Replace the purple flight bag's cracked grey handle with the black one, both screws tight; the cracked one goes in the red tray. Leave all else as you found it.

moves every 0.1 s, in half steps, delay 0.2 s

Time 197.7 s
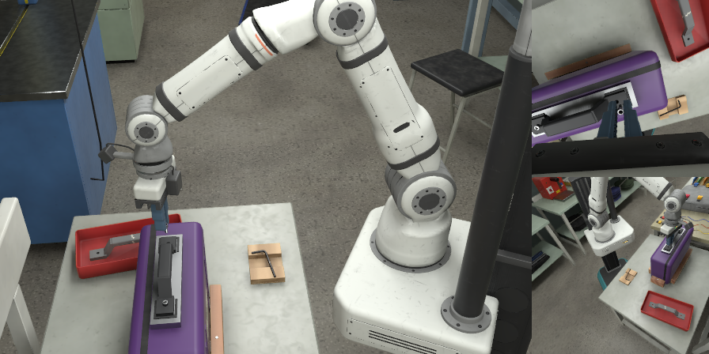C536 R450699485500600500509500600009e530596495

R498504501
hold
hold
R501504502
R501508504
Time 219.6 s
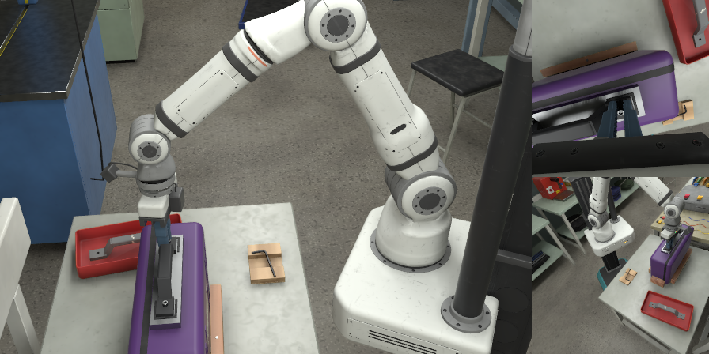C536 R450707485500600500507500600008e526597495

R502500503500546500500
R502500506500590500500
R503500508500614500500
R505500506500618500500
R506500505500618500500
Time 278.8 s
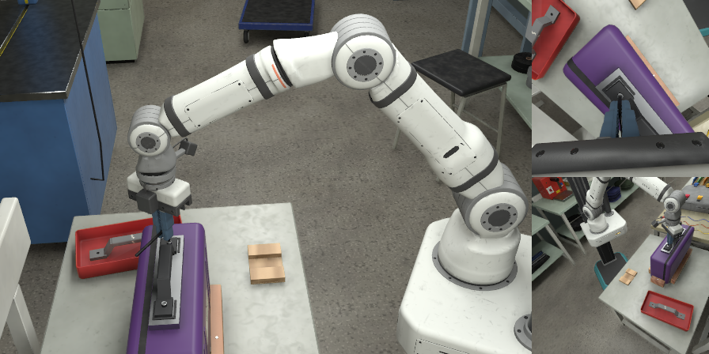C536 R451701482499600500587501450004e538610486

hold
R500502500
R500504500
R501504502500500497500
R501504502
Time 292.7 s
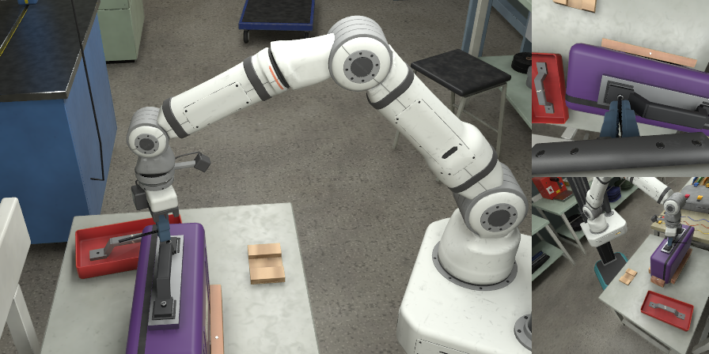C536 R450702484500600499538499408004e537611487

R500506500
R500500500
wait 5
R500500500501502502500
R500502500503506500500
R500504500502512499500
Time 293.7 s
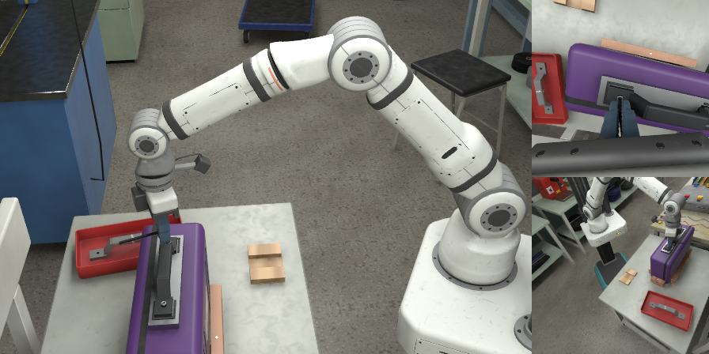C536 R450703483500600499538499407004e536611487

R500504503500524500500
R500504503500534500500
R500504503500540500500
R500504503500540500500
R500502503500540500500
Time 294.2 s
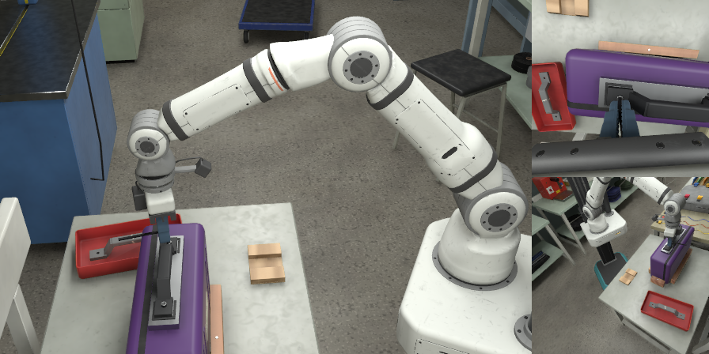C536 R450703484500600500520501402004e536611487

R500504503500540500500
R500504503500540500500
R500504503500538500500
R501504502500538500500
R501504502500540500500
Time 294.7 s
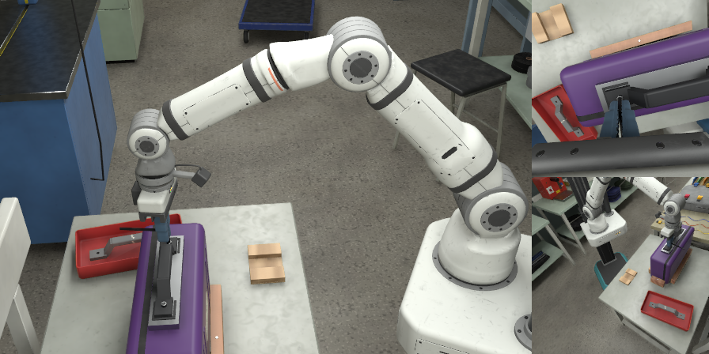C536 R450703485500600500481500402004e536611487

R501504502500540500500
R501504502500540500500
R501504502500542500500
R500500500500490500500
hold
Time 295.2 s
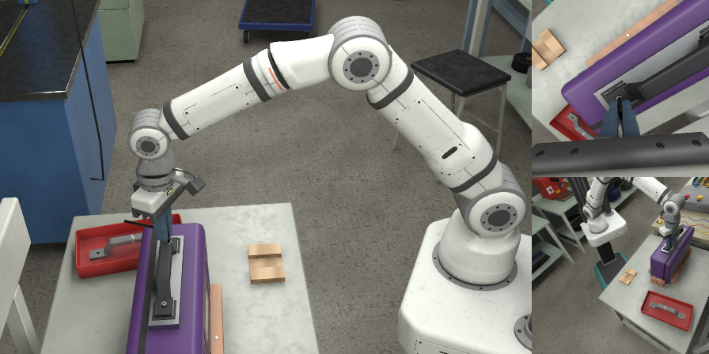C536 R450703485499600501453501412006e536611487

hold
hold
hold
R497500500497492500500
R497500500494480499500
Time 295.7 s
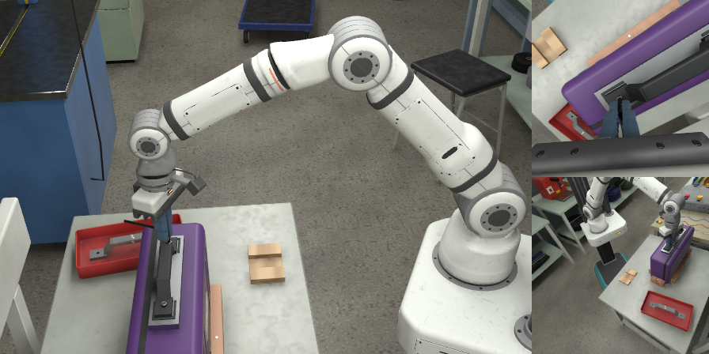C536 R450703485500600501461501408005e536611487

R497500500496484501500
R500500500498492501500
hold
hold
R500496500
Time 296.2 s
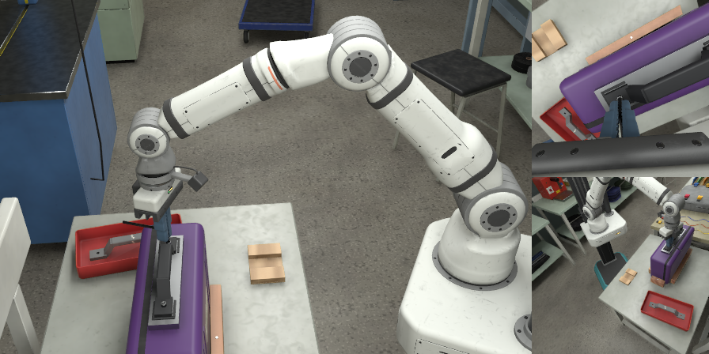C536 R450703485499600499471499404004e536611487

R500494500
R500490500
R500490500
R500492500
hold
hold
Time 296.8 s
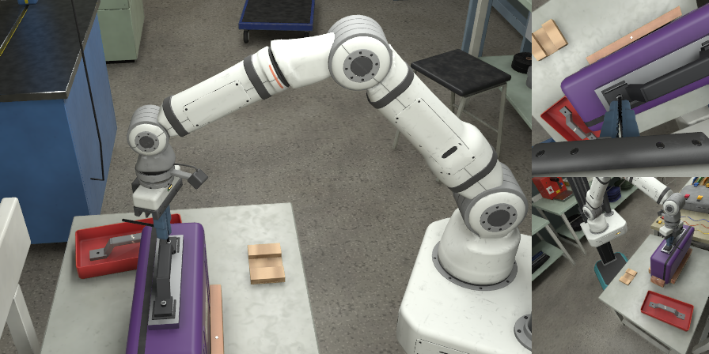C536 R450702485500600499471499404004e537610488

hold
R504494505500496500500
R508488511500486500500
R521486527498468501500
R533490543500446503500
R543500560501426504500
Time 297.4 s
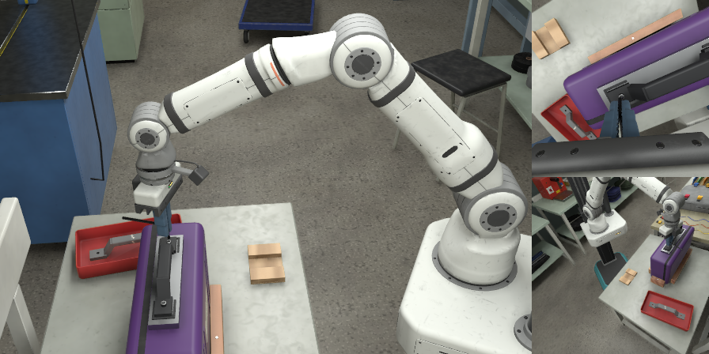C536 R451700486500600499478499403004e539609489

R550510570499414506500
R554520574499408506500
R555524576502406506500
R557530575502404506500
R554538574502406506500
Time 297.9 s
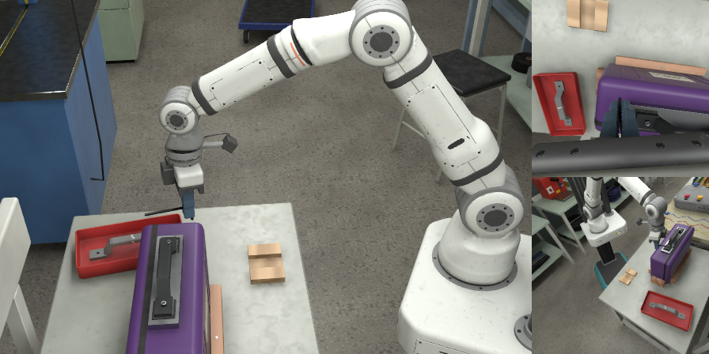C536 R463702503496600497546499411004e548602496

R550550570502412506500
R547560565503418508500
R544574557505426506500
R540584553505432506500
R536592548504438505500
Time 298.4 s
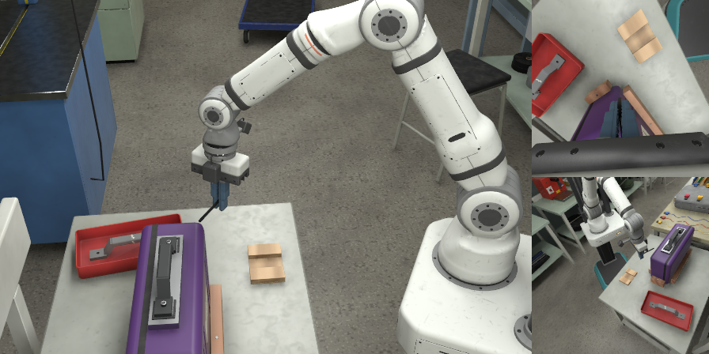C536 R476715521493600495595505470004e551601504

R536594548504440505500
R536594548505440506500
R535592546505442506500
R531584541504448505500
R527574535504454505500
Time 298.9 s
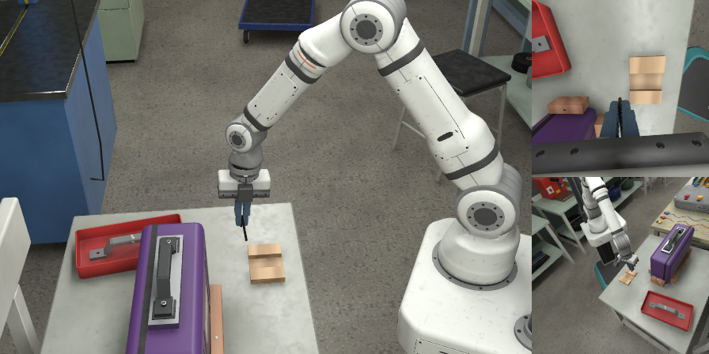C536 R487741534491599495595510529004e543610515

R518554524502468503500
R511532514501482502500
R504512505501492502500
R501504502
hold
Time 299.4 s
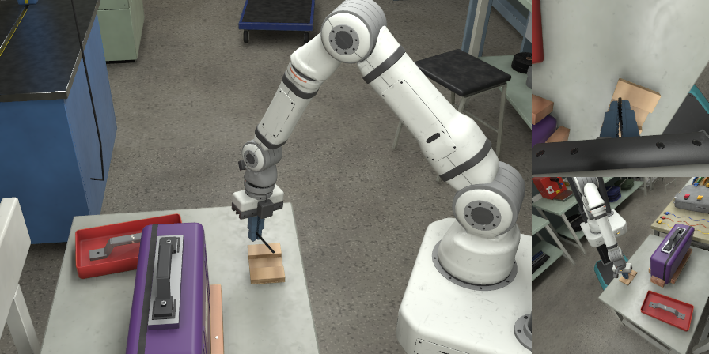C536 R491754540490599494585512551004e539616522

hold
R500508500
R500518500
R497524500
R496522501498500501500
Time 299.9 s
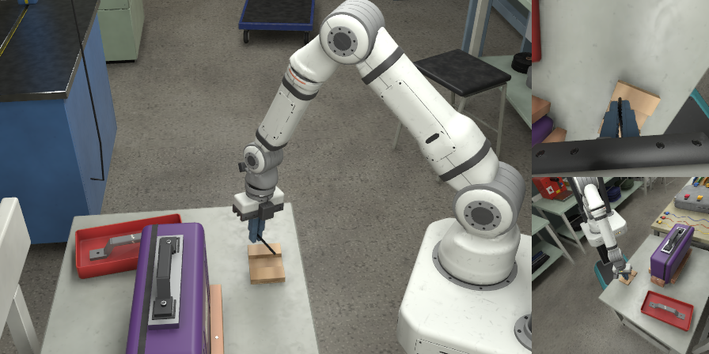C536 R491756540490599494585512552004e538617523

R498514501
hold
R502500499
hold
hold
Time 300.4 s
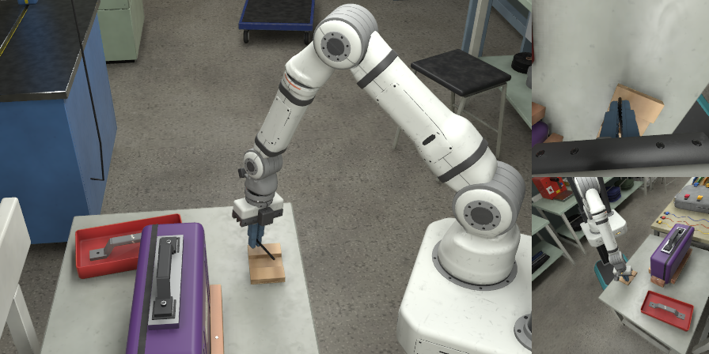C536 R490759540489599493585513552004e536620524

hold
R500500500
R500504500
R500506500
R500506500
R500506500
R500500500
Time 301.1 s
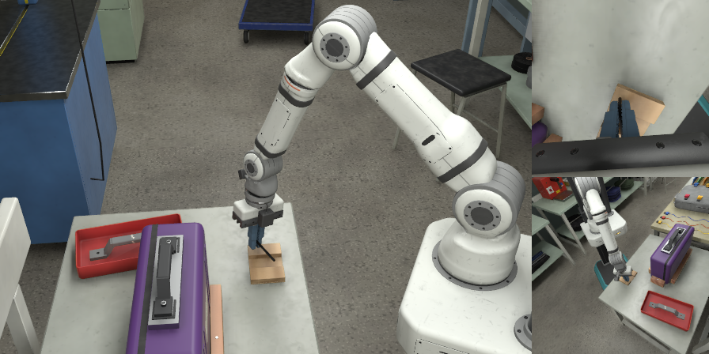C536 R490760540489599493585513552004e536620524

hold
hold
hold
hold
hold
R502502496500500500509
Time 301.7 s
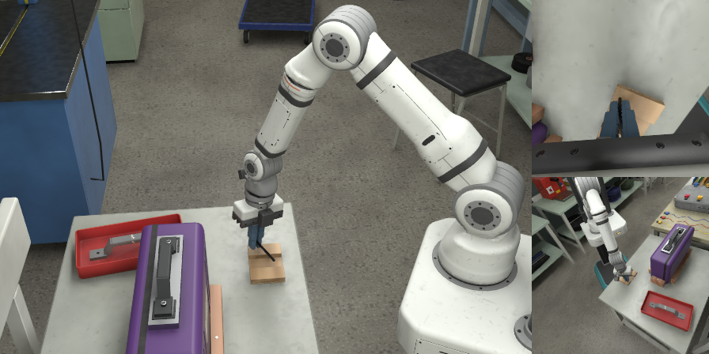C536 R490760540489599493585513552004e536620524

R504504495
R506506491
R507508490
R506510491
R504512492
R502510496500498497500
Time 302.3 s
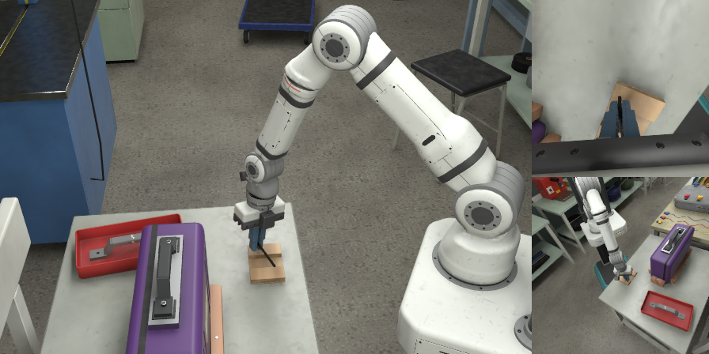C536 R491761538489599493585513552005e535620523

R500508497502498499511
hold
hold
R500500500
R502500499499500498500
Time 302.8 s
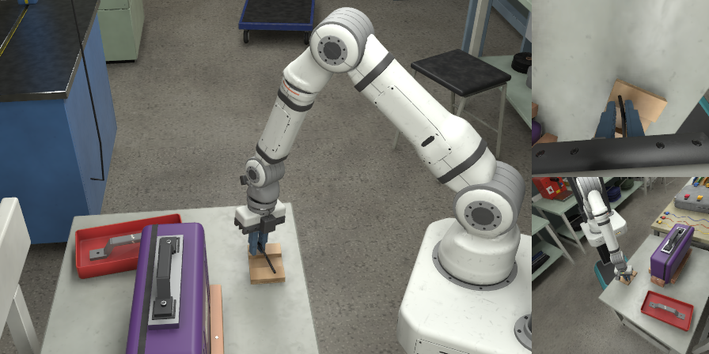C536 R491762538490599494584512552016e534621523

R506500495502500493500
R510500493508500487500
R512500493509502486500
R513502498509508488500
R514500502505516494500
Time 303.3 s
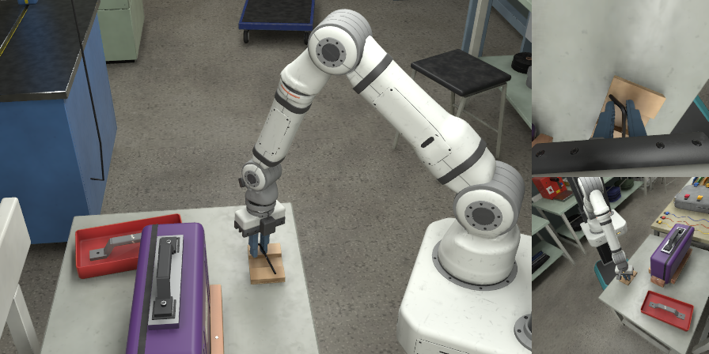C536 R493763536498600498586502552016e533622521

R515500506502524496500
R517500509500528500500
R517500509500528500500
R513498508500524500500
R509500506500520500500
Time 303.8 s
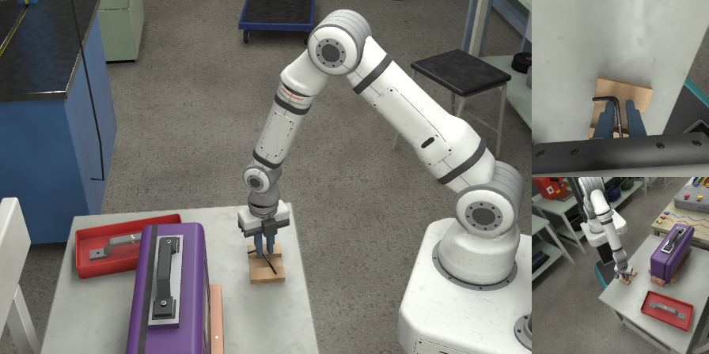C536 R497763538500600500594500534016e534621521

R505500504
hold
hold
hold
R501492502
R500482500
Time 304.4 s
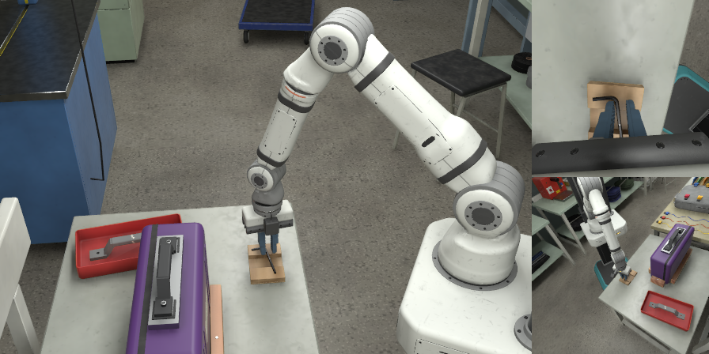C536 R498763539500600500597500526016e534621522

R500464500
R500446500500500500534
R500424500
R500412500
R500410500
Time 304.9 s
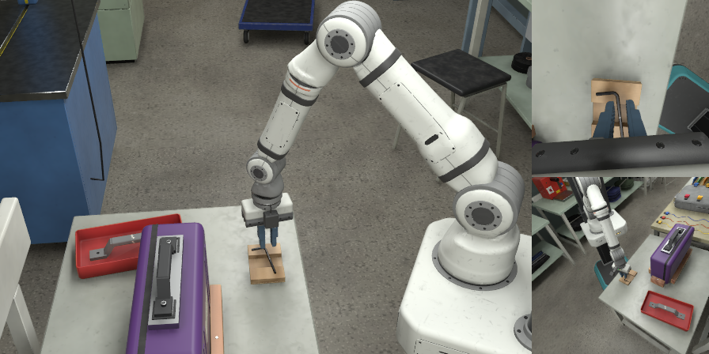C536 R498752539500600500597500526017e541613519

R500418500
R498438501
R498460501
R500482500
R500494500
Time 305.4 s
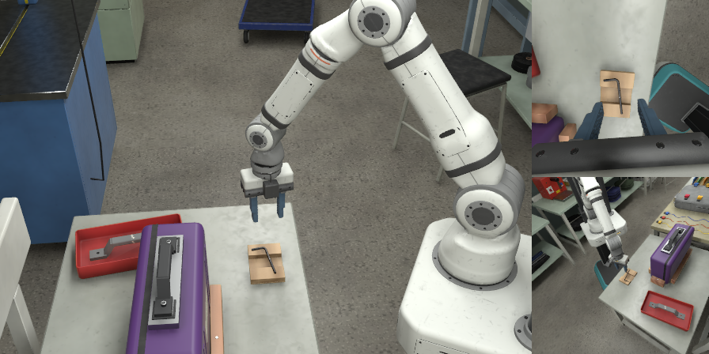C536 R498734539500600500597500526050e551603514

hold
hold
hold
hold
hold
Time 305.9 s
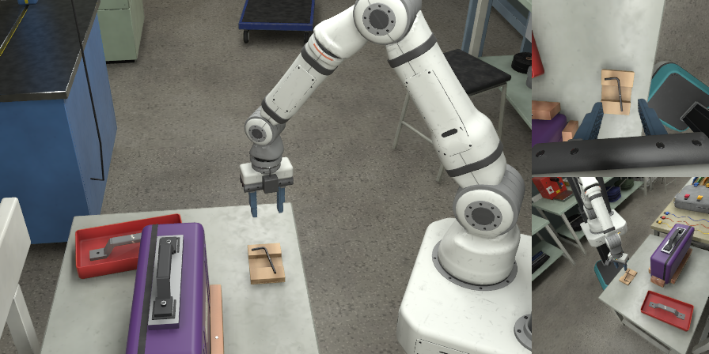C536 R498733539500600500597500526050e552603514

hold
hold
hold
hold
hold
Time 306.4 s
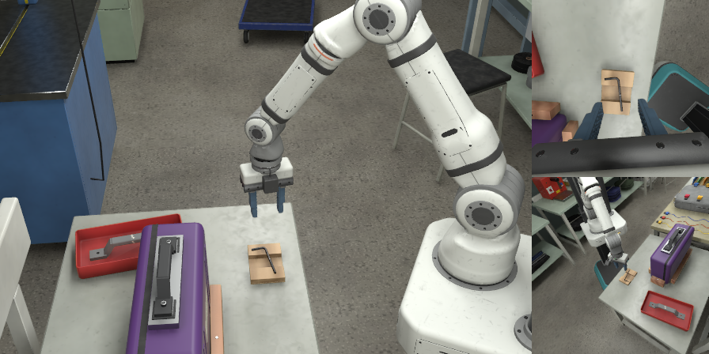C536 R498733539500600500597500526050e552603514

done
